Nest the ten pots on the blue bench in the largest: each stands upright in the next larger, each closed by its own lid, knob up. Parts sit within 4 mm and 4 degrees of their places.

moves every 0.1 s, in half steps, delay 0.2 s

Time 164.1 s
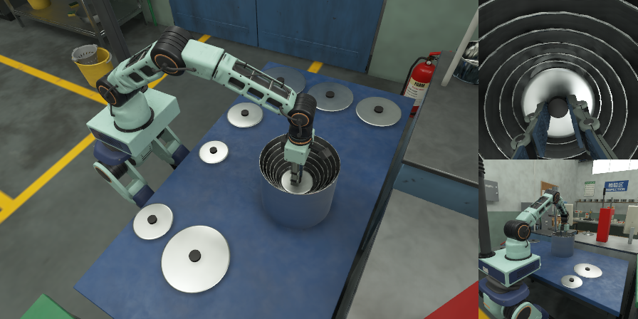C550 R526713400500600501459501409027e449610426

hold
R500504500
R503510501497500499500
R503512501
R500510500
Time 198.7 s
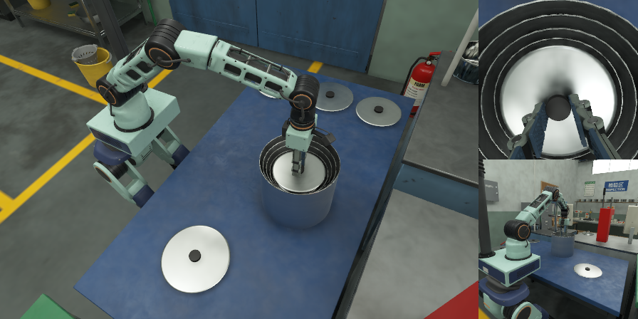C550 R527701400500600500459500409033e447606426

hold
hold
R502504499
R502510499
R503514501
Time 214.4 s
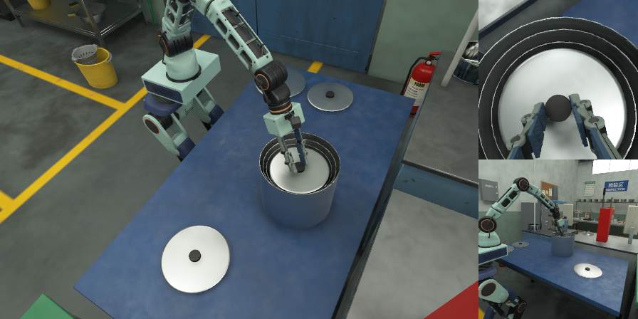C550 R526697402526591468421500438035e457591482

R500508500
R500504500
hold
hold
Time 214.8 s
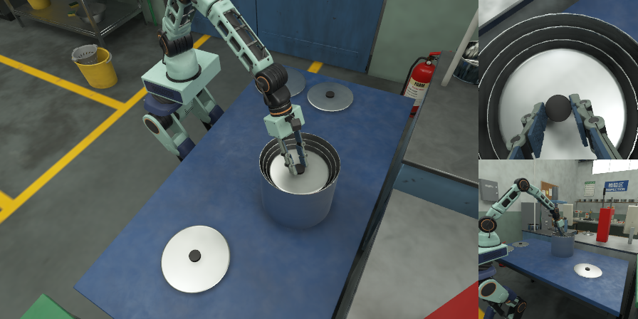C550 R526699402525591467421500438035e458592481

R500502500500500500515
hold
hold
hold
hold
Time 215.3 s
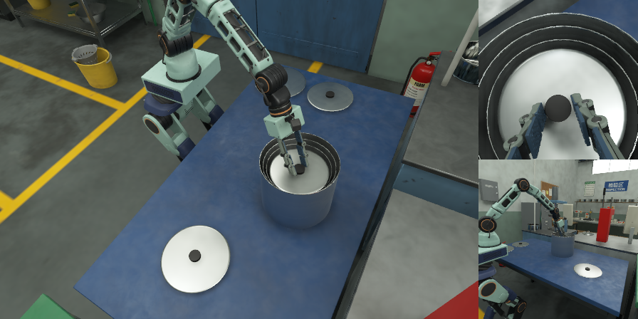C550 R526699402525591467421500438050e458592481

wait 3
R500474500
R499444503
R503418510500498500500
R508414523501494502508
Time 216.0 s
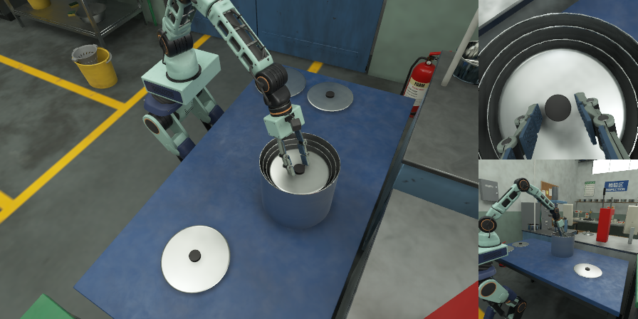C550 R526696402525591467421500438050e456590483

R522442554505490504500
R536476583506484506500
R542498598506480506500
R541506601506480506500
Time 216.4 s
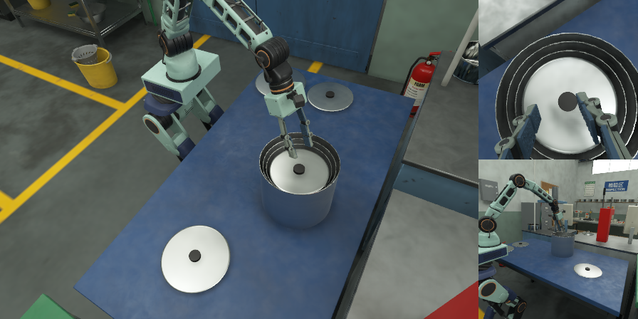C550 R528681408526592470424500435058e454586488

R543510604506478506500
R545512603507478508500
R541520601507480508500
R540530599506480506500
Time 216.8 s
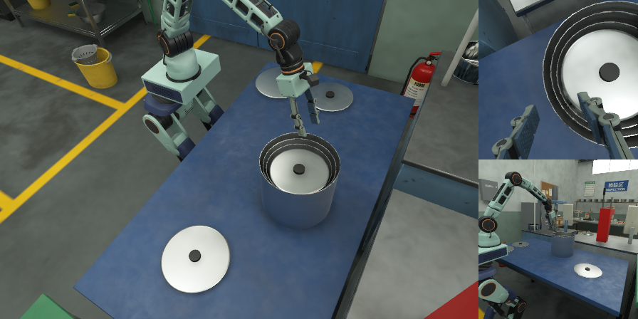C550 R538682433525594478437499422058e456582497

R538538596506482506500
R538544596506482506500
R539546593506482506500
R539544593504480507500
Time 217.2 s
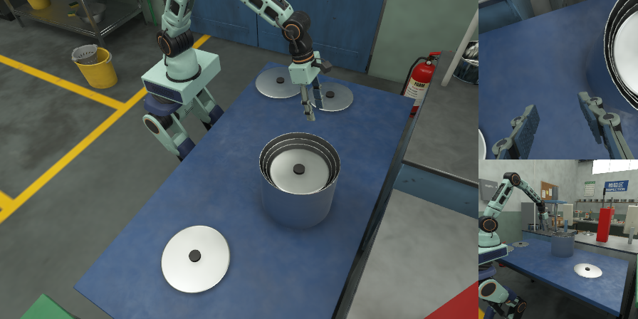C550 R546688452523596484447499415058e460583499

R539546593504480507500
R537546594504482507500e539522503
R537546594504482507500
R536544592503482505500
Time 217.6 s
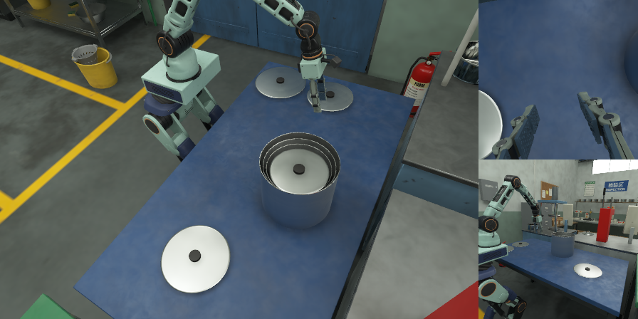C550 R555699475519598491462499408058e470588502

R537546594503482505500
R539546593502480508500
R537546594502480508500
R537544594503482505500
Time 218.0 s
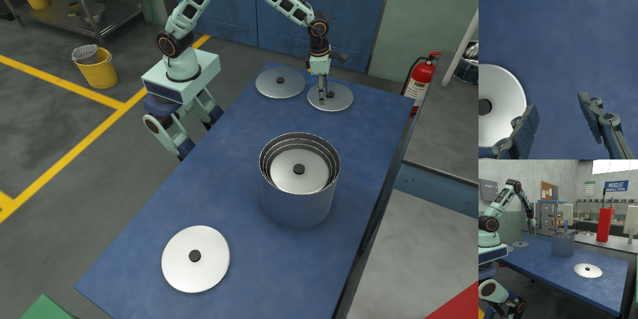C550 R563708493516599495473499404058e478592504

R536544592501482506500
R539546593501482506500
R537546589501482506500
R532540581500484504500
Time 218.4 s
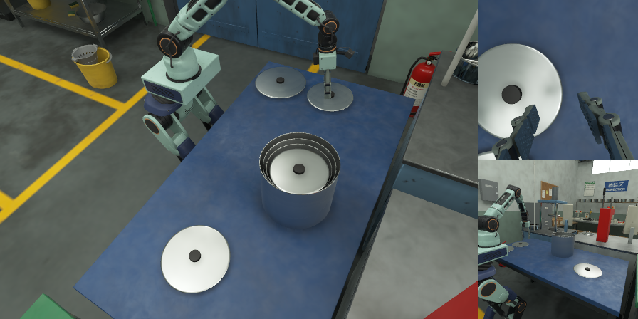C550 R572719516509600498489499401058e493604512

R525530564500486504500
R516520544501490502500
R509510520
hold
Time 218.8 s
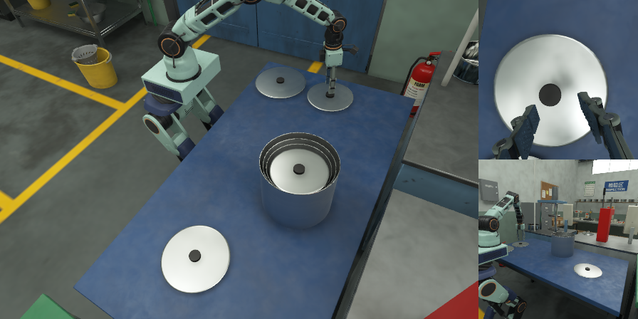C550 R578727531505600499501499400058e501613518

hold
hold
hold
R503516498501500506500
